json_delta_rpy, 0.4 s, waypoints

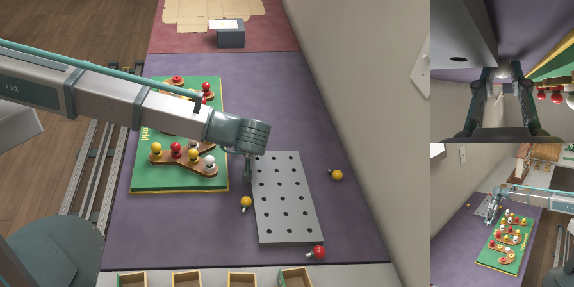R 537 -476 782, 54 46 -71, -65 76 0, 25. Base. Camera -62 -899 1457, 54 49 -69, 67 -74 0

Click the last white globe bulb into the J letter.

{"arm": {"position": {"x": 1.1, "y": 21.5, "z": 51.0}, "rotation": {"roll": -5.6, "pitch": 6.2, "yaw": 0.0}, "grip": 0.00}, "base": {"forward": 0.1, "left": 0.1, "turn_left": 0.0}}
